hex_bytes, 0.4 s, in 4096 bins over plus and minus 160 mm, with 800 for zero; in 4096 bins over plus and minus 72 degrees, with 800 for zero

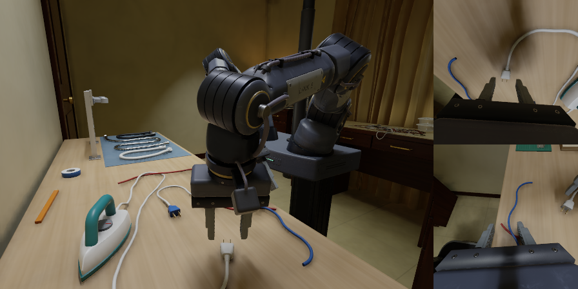R 118 229 504, 42 76 -49, -77 0 -64, 50. L 19 229 335, -1 96 26, -100 0 -3, 44. Camera 282, 0 23 97, 100 0 0

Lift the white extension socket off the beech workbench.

694A5265980C7FE7F38BB8007FF8008008008009A1
